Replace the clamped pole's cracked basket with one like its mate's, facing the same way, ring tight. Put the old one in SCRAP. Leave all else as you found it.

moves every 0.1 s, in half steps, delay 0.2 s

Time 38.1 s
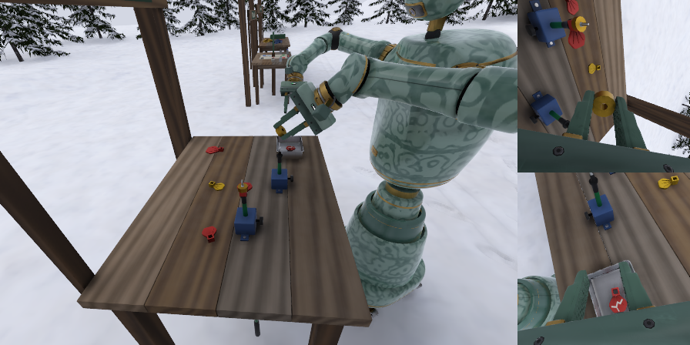C535 R532588487482573434404500526038e594530570 L512568391430566527447427543025e593530316

R500488500
hold
hold
hold
R503500500
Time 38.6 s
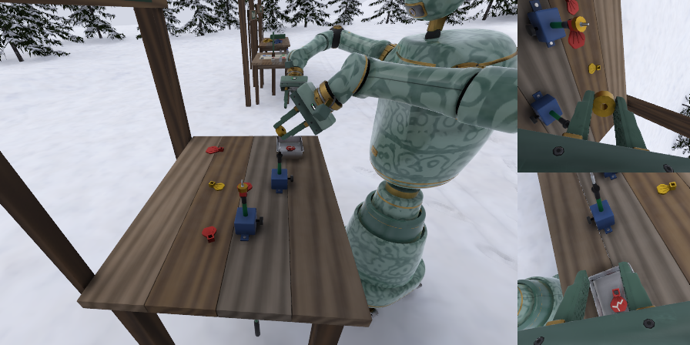C535 R531584487482573434403500526038e594529570 L512568391430566527447427543025e593530316

hold
B502501505
B505503514
B510506524
B513508533
B517510542
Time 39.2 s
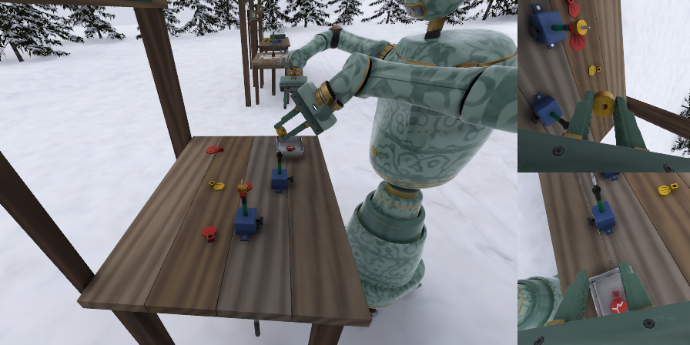C535 R529584484484573434403500524038e588529567 L513567387430566525446427542025e596530313

B520512551
B522513556
B523515562
B525516566
B527517569
